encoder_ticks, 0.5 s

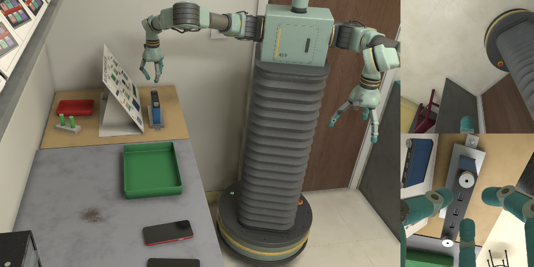R joints 113 30 96 116 57 77 -80, 136 -604 174, 0 0 -100, -8 100 0, 34, tips 0 -25 147, 22 13 147, -22 13 147. L joints 98 36 -86 91 -126 122 -76, 533 198 258, 0 0 -100, 0 -100 0, 142, tips 0 82 147, 71 -41 147, -71 -41 147. Torso joints 483. Base. Camera 1709 -179 929, -83 -11 -54, -15 99 3
3333,2392,3144,3372,2702,2926,1143,34,0,-25,147,22,13,147,-22,13,147,3158,2461,1074,3086,615,3439,1178,142,0,82,147,71,-41,147,-71,-41,147,483,0,0,2048

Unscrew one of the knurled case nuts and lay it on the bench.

3178,2390,3124,3372,2718,3115,1741,34,0,-25,147,22,13,147,-22,13,147,3158,2461,1075,3087,615,3439,1178,142,0,82,147,71,-41,147,-71,-41,147,483,0,0,2048
